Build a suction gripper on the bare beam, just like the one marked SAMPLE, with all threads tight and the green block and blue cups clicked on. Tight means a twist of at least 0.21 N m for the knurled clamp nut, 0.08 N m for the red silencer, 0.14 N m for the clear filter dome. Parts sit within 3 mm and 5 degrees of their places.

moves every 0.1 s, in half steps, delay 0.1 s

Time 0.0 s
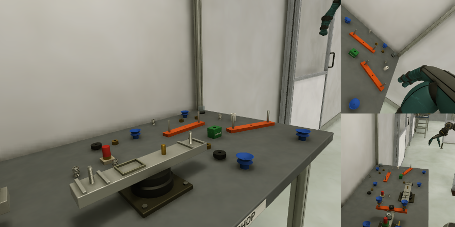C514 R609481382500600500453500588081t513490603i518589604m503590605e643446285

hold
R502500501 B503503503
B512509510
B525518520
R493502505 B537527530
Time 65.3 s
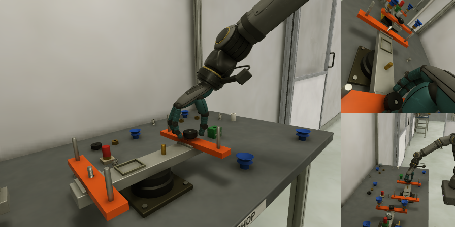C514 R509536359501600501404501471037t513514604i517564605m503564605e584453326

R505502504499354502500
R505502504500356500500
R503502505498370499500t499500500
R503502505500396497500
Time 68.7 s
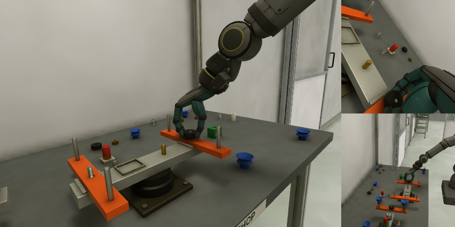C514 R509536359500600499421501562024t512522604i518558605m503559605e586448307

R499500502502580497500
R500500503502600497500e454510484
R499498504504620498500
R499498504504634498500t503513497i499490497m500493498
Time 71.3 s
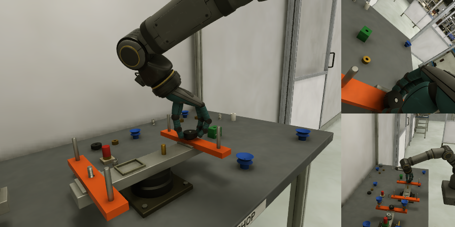C514 R509536360499600499589501546034t513516605i518563605m503563605e553464307

R501498498500352500500
R500498500500352500500
R501500498500352500500
R501500498502352501500m501500500
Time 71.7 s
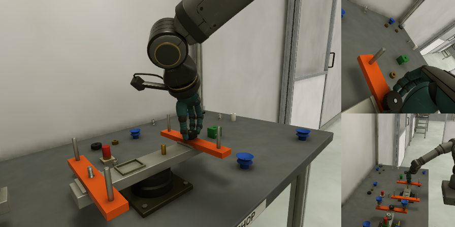C514 R509536360500600499527500596037t513515605i518564605m503565605e569453304

R501500498499356502500
R501498498499378502500
R502498501499402502500
R502498501500422503500
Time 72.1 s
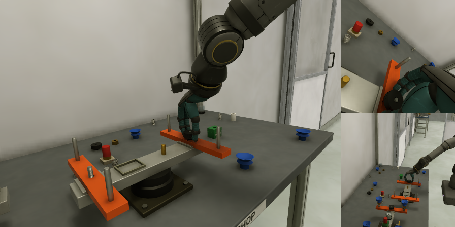C514 R509536359501600499453501588037t513515605i518564605m504565605e583448305

R502498504500430503500
R502498504502432501500
R501498506502434501500
R500500503500434500500e510502529
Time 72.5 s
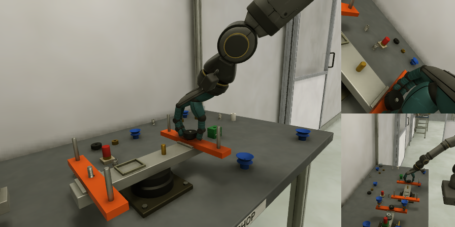C514 R509536359501600500422501563037t513515605i518564605m504565605e586448307

R499498502500434500500
R499498502499426502500
R499496502499402502500e498512560
R499498502499378502500
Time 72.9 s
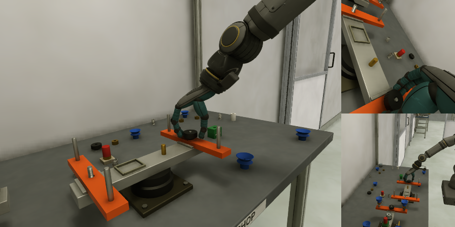C514 R509536359501600500404501529037t513515605i518564605m504565605e586449313

R499496502499362504500
R500498503498354503500
R502500501499352502500
R505502504500352500500
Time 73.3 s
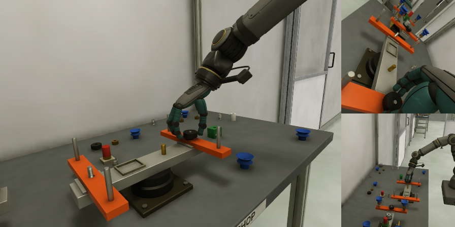C514 R509536359500600500410500456037t513515605i518564605m504565605e582455329

R505502504500352500500
R505502504498360499500
R503502502500384497500
R503502502500414497500
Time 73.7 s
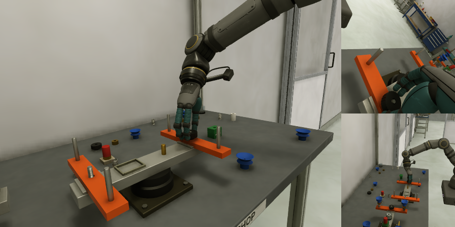C514 R509536359499600500470500405037t513515605i518564605m504565605e573467341

R502502501501450498500
hold
hold
hold
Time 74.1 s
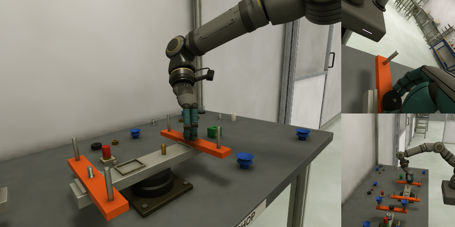C514 R509536360499600500499500400037t513515605i518564605m504565605e569471343

Rt499501500i500499500m500498500
Rt499505500i500494500m500493500
Ri500490500m500495500
Rt500505500i500495500m500495500
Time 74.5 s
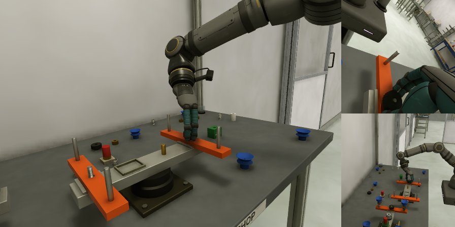C514 R509536360500600500499500400029t512518605i518560605m504560606e569471343

Rt500505500i500498500m500494500
Rt501506499i499496499m500498499
R502498501500504500500t502517496i499488497m500495498
R502500501500514500500t502525491i499483494m500493496
R500498500500552500500t502520494i499486496m500494498
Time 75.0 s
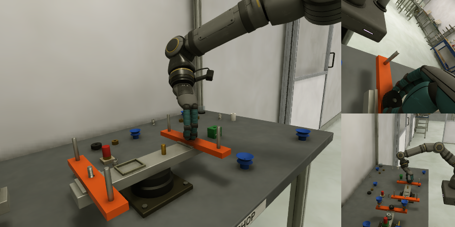C514 R509536360500600500497500400024t513521604i518558605m504557605e569471343

R500498500500592500500t502520494i499485496m500492498
R500498500500626500500
R500498500500638500500
R500498500500642500500t503523492i500485495
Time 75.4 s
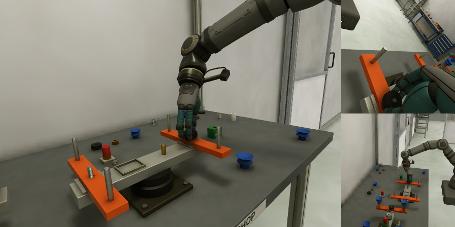C514 R509536359500600501443501418024t512520604i517557605m503556605e578461337

R502498501500642500500t503526491i500484494m500492497
R502500501500642500500t504528490i499482494
R502500501500640500500m500492497
R502498501500626500500
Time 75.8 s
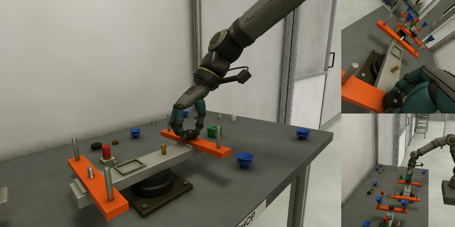C514 R509536359501600500401501484023t510521604i518556605m503556605e585451322

R502500501500610500500t506526491i499483494
R502500501500596500500t506524492i500484494m501493497
R502500501502584501500t506523493i500484495
R501500498502574501500t505522493
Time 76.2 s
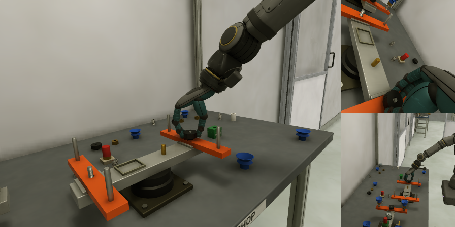C514 R509536360501600499409501542023t511522604i519558605m503556605e587448311

R500500497502566501500t505523492i498482494e490498467
R500500497501564498500
R498500499500570497500
R500500500501586498500t506524492i499481494m501491497e468504480
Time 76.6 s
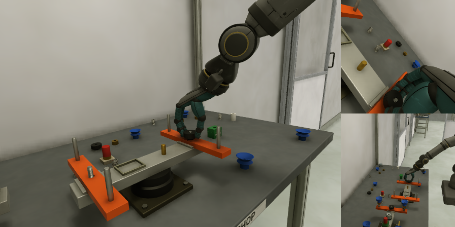C514 R509536359500600498431501572023t510522604i517558605m503557605e585448307

R499498502502598497500t506525491i500480493m501490497
R499498502504614498500
R499498502502628497500
R499498502502638497500
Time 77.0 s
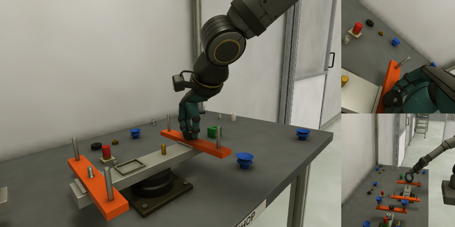C514 R509536360499600498483501599022t510522604i520557605m504557605e577450304

R499498502502640497500
R499498502502632497500t508524492i497482494m500492497
R500498500501620496500t509523492i497483494
R500498500500602497500t511521493i497485495
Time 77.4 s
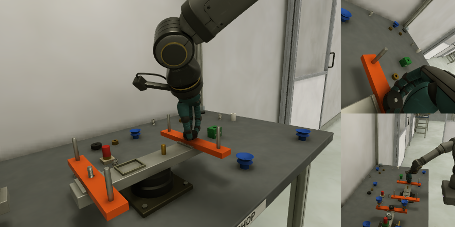C514 R509536360499600500555501584021t507522604i520556605m504557605e561457304

R503498500500586497500t513520493i497486495m500493497
R503498500500570500500t515519494i497487496
R501498498500558500500
R500498500500548500500t517519494m500493498
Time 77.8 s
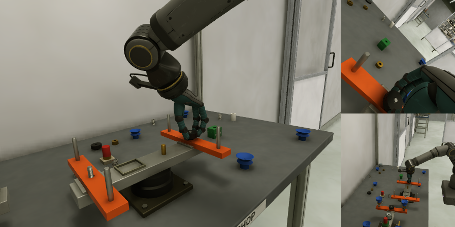C514 R509536360500600500585500553021t505522603i519556605m503557605e553464307

R500498500498540499500
R500498500498534499500
R500498500500528500500
R500498500500522500500
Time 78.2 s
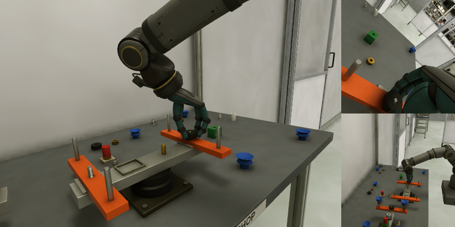C514 R509536360500600500594500535021t505523603i519556605m503557605e550468309

hold
hold
Rt517518495
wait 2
R500498500499494502500t511510498i498492498m500496499
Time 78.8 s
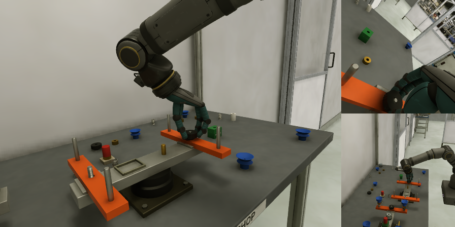C514 R509536360500600500595500531021t504523603i519556605m503557605e549468310

R500498500499484502500t502502500i500499500m500499500
R500498500499480502500t500499500i500501500m500501500
R500498500500480500500t501498500i500502500m500502500
R500500500500486500500t501498500i500502500m500502500
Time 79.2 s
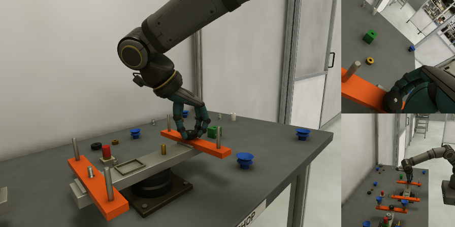C514 R509536360500600500592500539025t504521603i520558606m503559606e550467309

R500498500500490500500t501497500i500502500m500502500
R502486501t503493501i499507500m500507500
R502470501500496500500t505488501i499514500m500511500
R502444501500488500500t506484501i498517500m500515500
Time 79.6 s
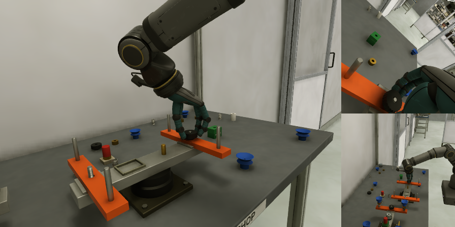C514 R509535360500600500590500543038t507515604i519566606m503565606e551466308

R502424501500476500500t505482500i499517499m500517499
R502416501500462500500t504483500i499512500m500516500
R502422501500454500500i500508500
R502438501500452500500i500504500m500505500
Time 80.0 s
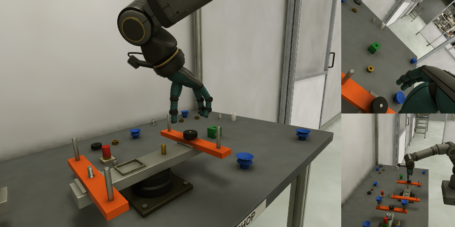C514 R509522360500600500582500558078t512494605i518585606m503584606e557460306

R502454501500456500500
R502470501500468500500
R502482501500478500500
R500490503
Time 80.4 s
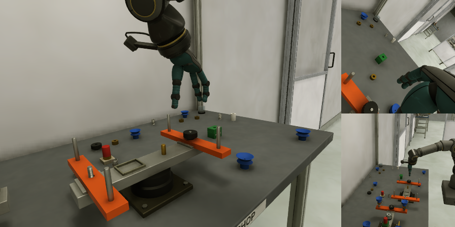C514 R509516360500600500568500573080t512493604i518586605m503586606e563456305

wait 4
R502500501
hold
R503500502
hold
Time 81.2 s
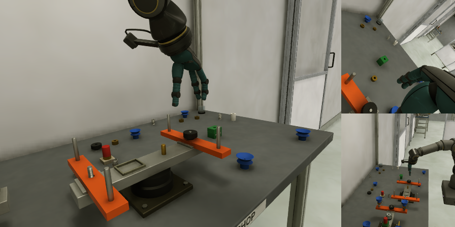C514 R509516360500600500566500575080t512493604i518586605m503586606e563456305

hold
hold
hold
B504502500
B515507500
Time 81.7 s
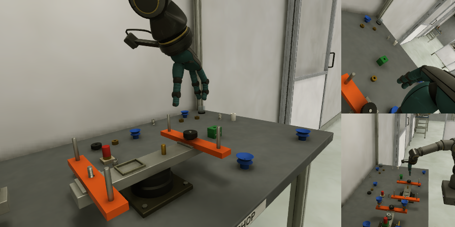C514 R509516360500600500566500575080t512493604i518586605m503586606e563456305

B531513499
B543519498
B549521498
R499500502 B546521498
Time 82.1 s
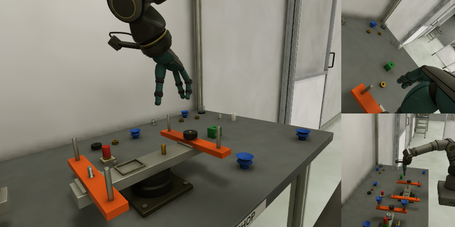C514 R494516368500600500567500574080t512493604i518586605m503586606e548456312

B536516499
B520509499
hold
hold
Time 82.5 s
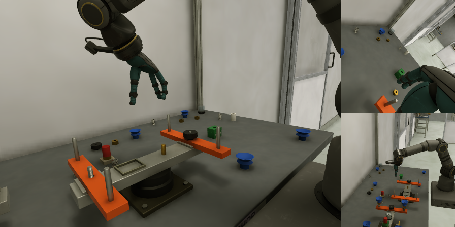C514 R485516373500600500567500574080t512493604i518586605m503586606e539456317

hold
hold
hold
hold
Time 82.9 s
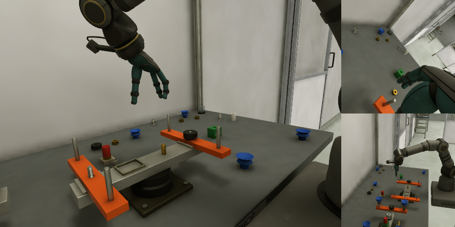C514 R485516372500600500567500574080t512493604i518586605m503586606e539456317

R496494505500494500500
R489490507500484500500
R475492516500466500500
R461502523500450500500
R449516529500436500500
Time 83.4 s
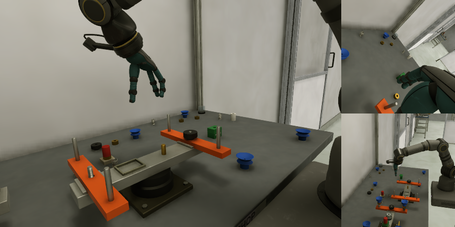C514 R482515374500600500555500583080t512493604i518586605m503586606e539456317

R442526531500426500500
R440532531500422500500
R440534534499420502500
R440536534500422503500
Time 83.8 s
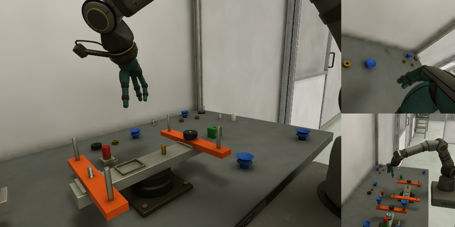C514 R472520379501600500517500599080t513493604i518586605m503586606e539456319

R440538534500422503500
R438540533500422503500
R438540533500420503500
R440540534500420503500
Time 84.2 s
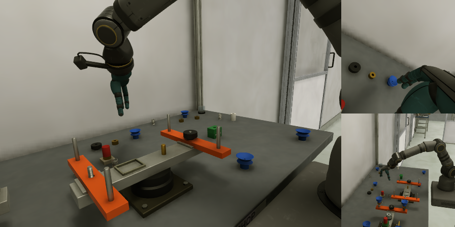C514 R462526384501600500474501596080t513493604i518586605m503586606e538458323

R440540534500420503500
R440540534500422503500
R437542534499422502500
R437542534499422502500
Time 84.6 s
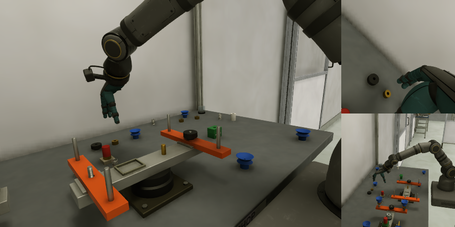C514 R452533389501600500435501576080t513493604i518586605m503586606e535462333

R440542534499422502500
R443542534500424503500
R447542532499430504500
R455540528499440504500
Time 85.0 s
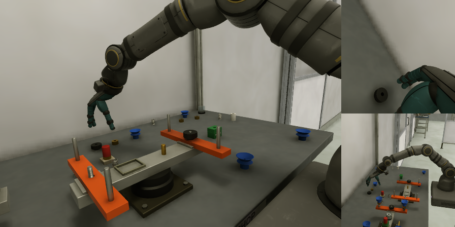C514 R442540394502600500409501542080t513493604i518586605m503586606e533474348

R464536523498452503500
R476530517499466502500
R486524512499478502500
R493516505
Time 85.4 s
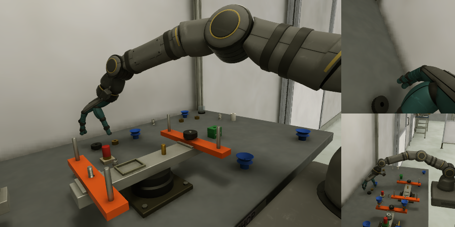C514 R437545397501600500402501521080t513493604i518586605m503586606e530487355

hold
hold
hold
hold
hold
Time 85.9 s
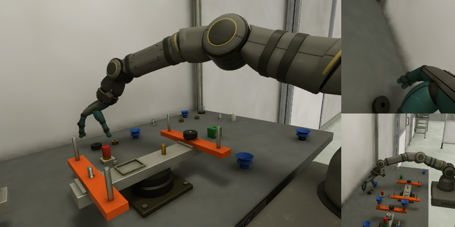C514 R437546397500600500402500519080t513493604i518586605m503586606e530488355

hold
hold
R500498500
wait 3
R500518500t500503500i500499500m500498500
R498536499t500509500i500493500m500492500
R498550499t500512500i500490500m500489500
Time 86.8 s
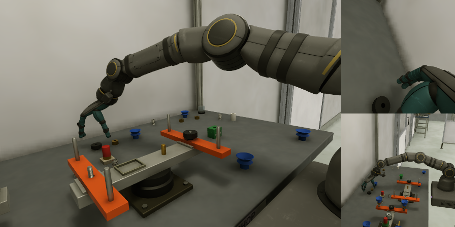C514 R437549397500600500402500519074t513496605i518583606m503583606e529489356

R500546500t500511500i500490500m500489500
R502534501t500511500i500490500m500488500
R502518501t500512500i500489500m500488500
Rt500512500i500490500m500488500
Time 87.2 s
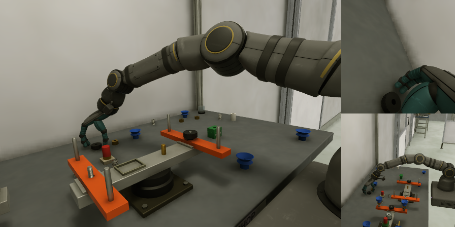C514 R436555397500600500402501519046t513510605i518570606m503568606e529492356

Rt500511500i500489500m500487500
Rt500509500i500492500m500494500
Rt500503500i500493500m500495500
Rt500501499i500497499m500498499
